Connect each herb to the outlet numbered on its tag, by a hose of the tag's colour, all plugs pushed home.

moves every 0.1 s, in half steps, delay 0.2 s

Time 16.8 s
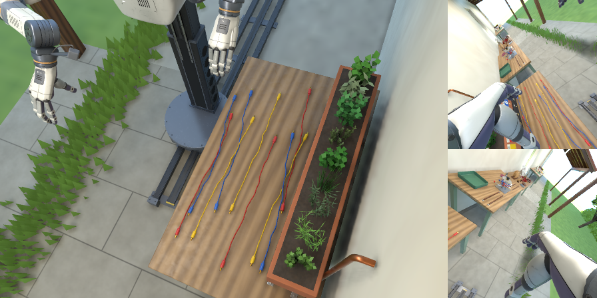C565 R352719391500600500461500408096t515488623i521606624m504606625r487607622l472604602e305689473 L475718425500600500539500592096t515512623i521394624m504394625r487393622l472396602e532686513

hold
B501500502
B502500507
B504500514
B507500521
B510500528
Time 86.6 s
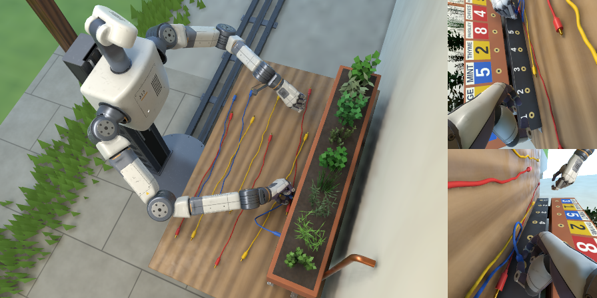C565 R530850352569567472538500592002t519534607i518557609m506545563r490543556l478542551e409812337 L549835454571567521471500596016t517475607i517431608m506457574r490460566l479461560e467816536

R495500503
hold
R495502503
hold
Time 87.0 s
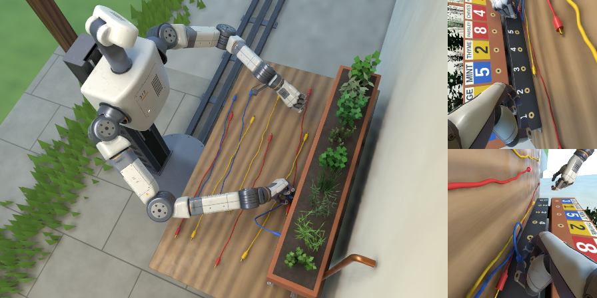C565 R530849352569567471539500592002t518534607i518557609m506545563r490543556l478542551e409812336 L549835454571567521471500596016t517475607i517431608m506457574r490460566l479461560e467816536

hold
R500500500t502527479i507472476
R504500498
R505500497
Rt501522486i505477483
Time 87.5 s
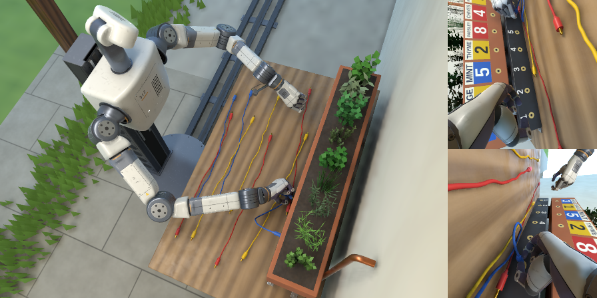C565 R530850352569567471538500592002t518535607i518557609m506545563r490543556l478542551e409812336 L549835454571567521471500596016t517475607i517431608m506457574r490460566l479461560e467816536

R504500498t500508496i502491495
Rt500499500i500501500
Rt500497500i499503500
Rt500494501i499506500
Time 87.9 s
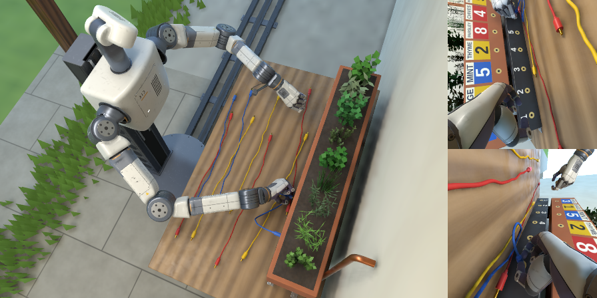C565 R530849352569567472538500592002t518534607i519557609m506545563r490543556l478542551e409812336 L549835454571567521471500596016t517475607i517431608m506457574r490460566l479461560e467816536

R500500500t499488500i498513499m500499505r500498504l500499504
R496496502t499492499i499510499m500498507l500499503
R482482508t499497499i499505499m500499509r500498507l501498505
R470468513m500500506r500500504l500500503
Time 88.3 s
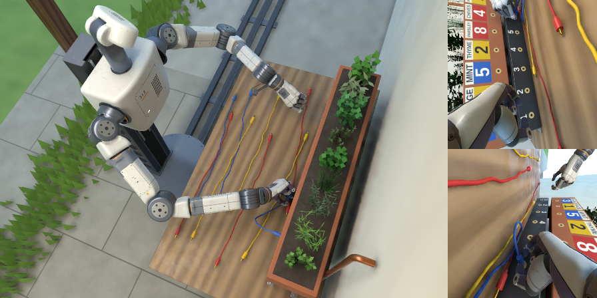C565 R530850352569567471538500592011t518528608i518564609m506544564r490543557l478541551e409812336 L549835454571567521471500596016t517475607i517431608m506457574r490460566l479461560e467816536

R464462516i500499500m500501504r500500504l500500503
R467466513l500500503
R479480508t500501500r500500502l500500502
Rm500500501r500500502
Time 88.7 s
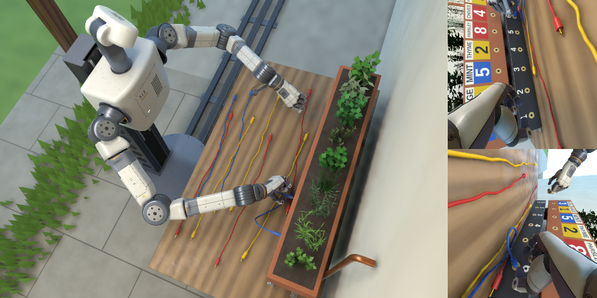C565 R524843355569567471539500592017t517525607i517569608m506543573r490541564l478540557e403811331 L549835454571567521471500596016t517475607i517431608m506457574r490460566l479461560e467816536

Rl501500501
Rr500499501
hold
Rt501498504i500504506m500500505
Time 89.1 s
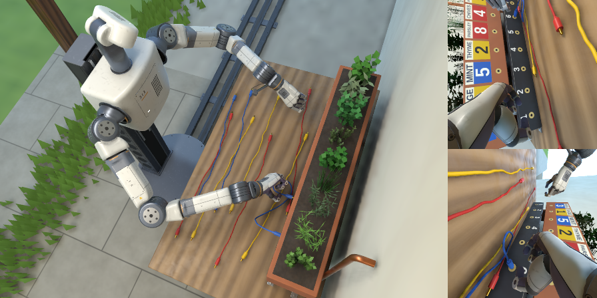C565 R523841355569567471539500592016t517525607i517569608m506544574r490540566l479540559e403811331 L549835454571567521471500596016t517475607i517431608m506457574r490460566l479461560e467816536

Rt501488513i500515515m499504522
Rt500474517i502528516m498527543
Rt500469512i503528509m499552544l500499500
Rt498475503i506519501m500555526
Rt498487499i505509499m502537507
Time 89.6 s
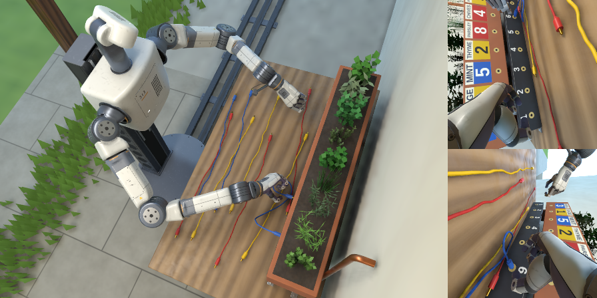C565 R523841355569567471538500592039t518513620i517586623m505548599r490540566l479540559e403811331 L549835454571567521471500596016t517475607i517431608m506457574r490460566l479461560e467816536

Ri504504499m502517499
Rm501506500
Rt499506501i501492501m500493500
R500500500496500499500t499516501i500484501m500488500
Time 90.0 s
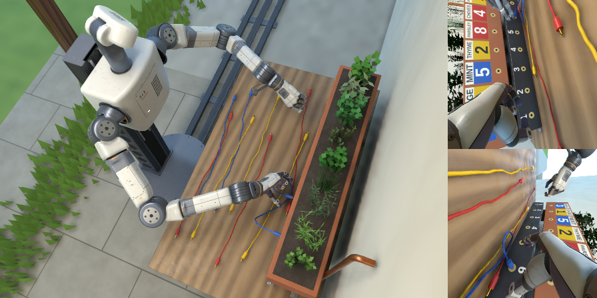C565 R523841355569567471538500592096t516488623i523606624m506604625r490540566l479539559e403811331 L549835454571567521471500596016t517475607i517431608m506457574r490460566l479461560e467816536

R499500501490498496500i500485501m500489500
R499500501484496494500t500512500i500488500m500488500e497492492
R497502500480496493500t500512500i500488500m500488500
R497502500480496493500t500513500i500489500m500488500
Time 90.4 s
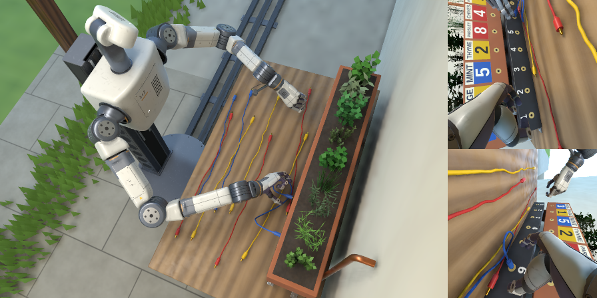C565 R523841355569565470538503592076t515502625i524591625m506595625r490540566l479539559e402811331 L549835454571567521471500596016t517475607i517431608m506457574r490460566l479461560e467816536

R496502502480496493500t500512500i500488500m500488500
R496502502480496493500t500510500i500488500m500488500
R497502500480496493500t500509500i500495500m500488500
R497502500480496493500t500507500i500494500m500495500
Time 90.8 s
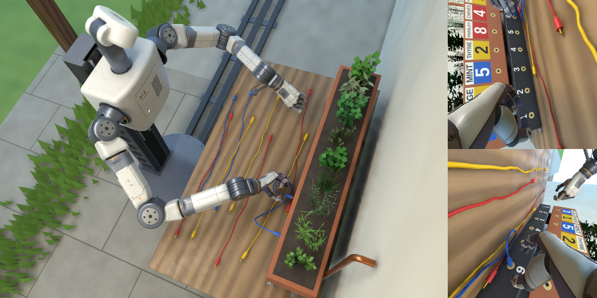C565 R522841355574556463536514592048t515516625i524577626m506580625r490540566l479539559e401810329 L549835454571567521471500596016t517475607i517431608m506457574r490460566l479461560e467816536

R497502500480496493500t500503500m500495500
R497504500478496491500i500498500m500498500
R497502500478496491500t501508498i499495499m500494499r500500499l500500499
R496502502480496493500t500505499i500497499m500498499r499500500l501500500
